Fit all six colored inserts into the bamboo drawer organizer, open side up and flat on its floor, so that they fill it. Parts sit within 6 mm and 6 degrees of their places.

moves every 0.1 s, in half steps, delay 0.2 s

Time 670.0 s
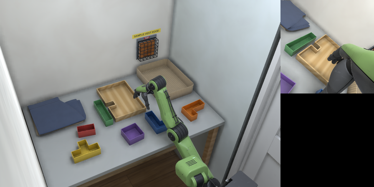C540 R508775561500600500438500579096t515488623i521606624m504606625r487607622e555785513

hold
Rt500499499i500502499
Rt500492497i500509496m500505498r500503499
Rt498485492i500516491m500513492r500510495
Rt499480487i500521485m500518487r500513492
Rt500484487i500514489m500517487r500519485
Rt500491492i500510490m500512491
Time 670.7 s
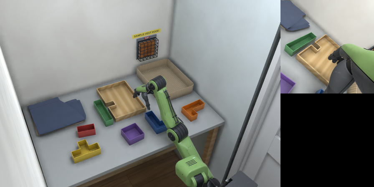C540 R508775561500600500438500579096t515480620i521612622m504612623r487611620e555785513

Rt501496495i500506494m500506495r500510492
Rr500504497
hold
R500498500
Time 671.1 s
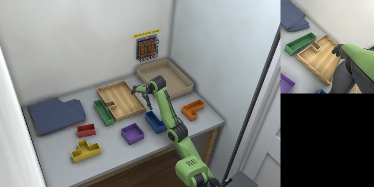C540 R508775561500600500438500579096t514464608i521629608m504630609r487629606e555785513

R500494500e500494500
R500486500e499488502
R500478500e499480502
R500472500e499474502
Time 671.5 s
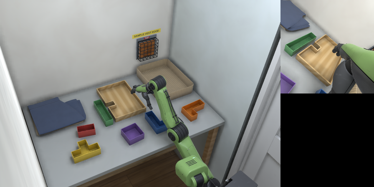C540 R508774560500600500438500579096t515464606i521630607m504630608r487631605e555784513

R500466500e499466502
R500460500e500460500
R500454500e505448493
R500448500e514432482
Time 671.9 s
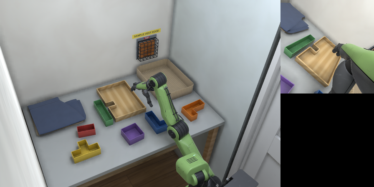C540 R508769560500600500438500579096t515464606i521630607m504630608r487631605e555779513

R498444499e518424475
R498448499e510438487
R498452499e501452498
R499454502e500454500
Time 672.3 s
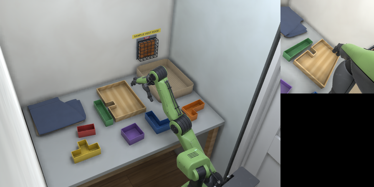C540 R508758560500600500439500579096t515464606i521630607m504630608r487631605e558765510

R500452500e500456500
R500448500e503450497
R499452502e501452498
R500452500e500454500
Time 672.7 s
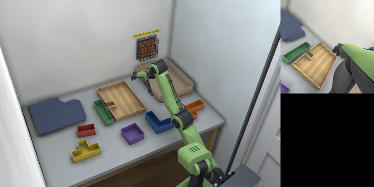C540 R508748560500600500439500579096t515464606i521630607m504630608r487631605e558755510

R500454500e499456502
R498452499e501452498
R498450499e501450496
R500450500e503450497
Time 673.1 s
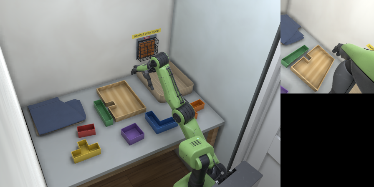C540 R508738560500600500439500579096t515464606i521630607m504630608r487631605e558745510

R499450502e503450497
R499454502e499458504
R500452500e499456502
R498452499e501452498
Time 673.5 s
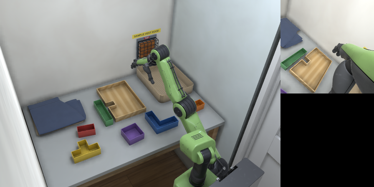C540 R508728560500600500439500579096t515464606i521630607m504630608r487631605e558735510

R500450500e504448495
R500450500e501450496
R500454500e496460505
R500454500e496460505
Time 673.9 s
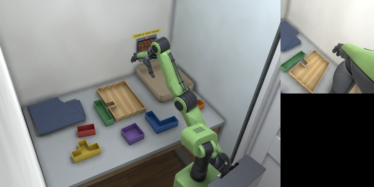C540 R508718560500600500439500579096t515464606i521630607m504630608r487631605e558725510

R497454501e499458502
R500448500e505446493
R501450498e503450497
R500450500e503450497
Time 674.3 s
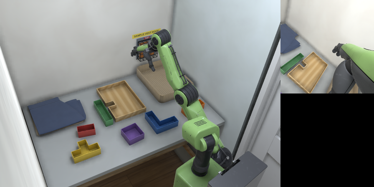C540 R508708561500600500439500579096t515464606i521630607m504630608r487631605e558715510

R497454501e497458503
R497454501e497458503
R500452500e501452498
R500450500e500452500
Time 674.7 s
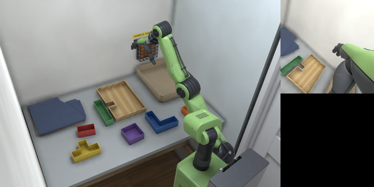C540 R508698561500600500439500579096t515464606i521630607m504630608r487631605e558705510

R501450498e503452499
R500452500e501452498
R500452500e501452498
R500454500e496460505
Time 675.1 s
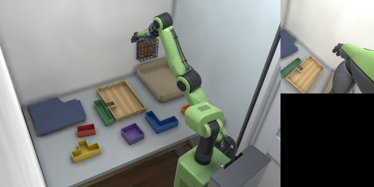C540 R508688560500600500439500579096t515464606i521630607m504630608r487631605e558695510

R500460500e487476516
R499468502e482490525
R499476502e487488516
R500482500e496484505
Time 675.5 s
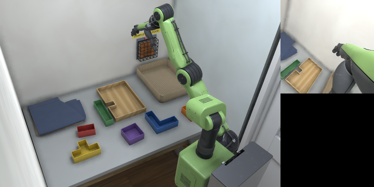C540 R508680560500600500439500579096t515464606i521630607m504630608r487631605e557687511

R501486496e501486498
hold
hold
hold
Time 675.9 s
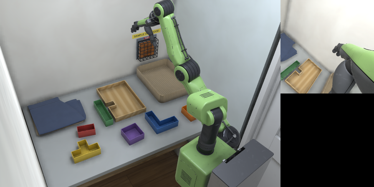C540 R508675561500600500438500579096t515464606i521630607m504630608r487631605e555685514

hold
hold
hold
R500490500e500490500
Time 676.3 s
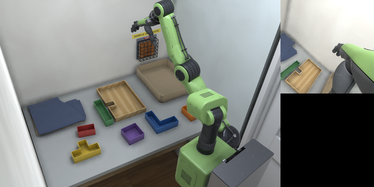C540 R508675561500600500438500579096t515464606i521630607m504630608r487631605e555685514

R500476500e500476500
R500466500e500466500
R500470500e499470502
R500484500e499484502
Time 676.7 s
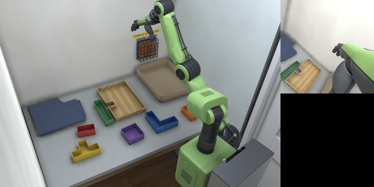C540 R508672561500600500438500579096t515464606i521630607m504630608r487631605e555682513

Re500496500
hold
R500498500
hold
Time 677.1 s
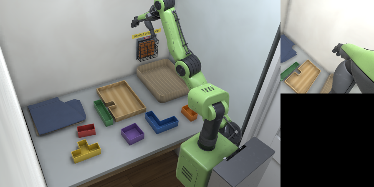C540 R508669561500600500438500579096t515464606i521630607m504630608r487631605e555679514

hold
B500500506
B500500518
B500500533
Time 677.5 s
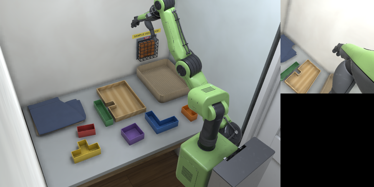C540 R508668560500600500438500579096t515464606i521630607m504630608r487631605e555678513

R495500496 B500500546
R493500495 B500500557
B500500566
B500500574
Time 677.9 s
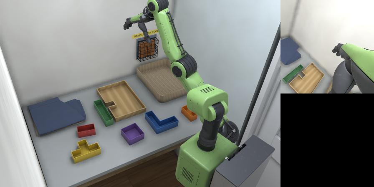C540 R497668555500600500432500574096t515464606i521630607m504630608r487631605e548678511

B500500578
B500500579
R499500497 B500500577
B500500573
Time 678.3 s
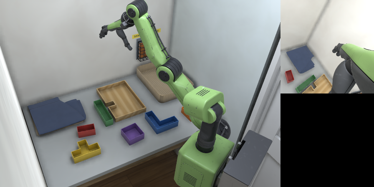C540 R473669536500600500419500558096t515464606i521630607m504630608r487631605e532678504

B500500566
R502498501 B500500557
B500500546
R503498503 B500500533
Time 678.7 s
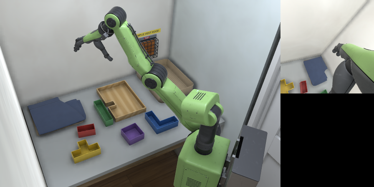C540 R452669511500600500408500540096t515464606i521630607m504630608r487631605e517678492

B500500518
B503500506
R502500505 B514500500
R499502504 B530500499
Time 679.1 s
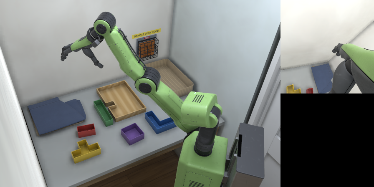C540 R444668498500600500405500530096t515464606i521630607m504630608r487631605e511678486

B545500499
B554500499
B555500500
B548500500
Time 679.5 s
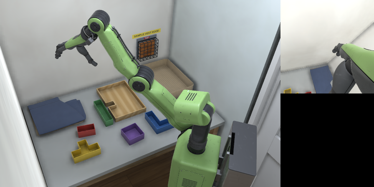C540 R435668501500600500405499530096t515464606i521630607m504630608r487631605e500678489

B535500500
B519500500
B505500495
B499500483
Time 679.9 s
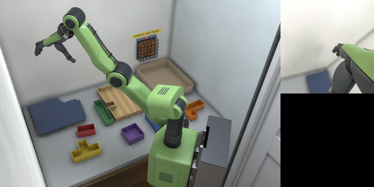C540 R415669507500600500405500530096t515464606i521630607m504630608r487631605e481678495

B499500468
R502500505 B500500453
B500500441
R500502504 B500500432
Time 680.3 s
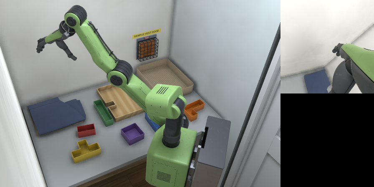C540 R418668513500600500406500534096t515464606i521630607m504630608r487631605e483678498

B500500426
B500500424
B500500425
B500500431
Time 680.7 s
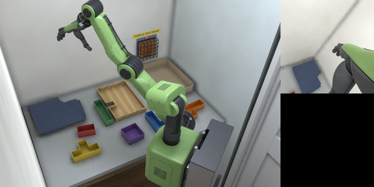C540 R431669533500600500413500549096t515464606i521630607m504630608r487631605e495678510

B500500439
B500500450
B500500464
B500500480
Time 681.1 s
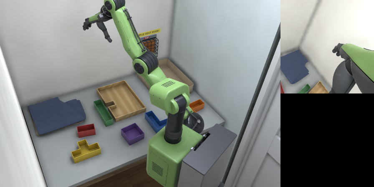C540 R456669557500600500426500567096t515464606i521630607m504630608r487631605e511679518

R494500498
hold
hold
hold
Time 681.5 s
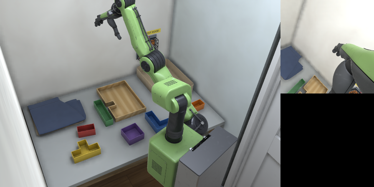C540 R465669563500600500431500572096t515464606i521630607m504630608r487631605e517679521

hold
hold
hold
R497500514504500506500t500506506i500492507m500493507r500492507
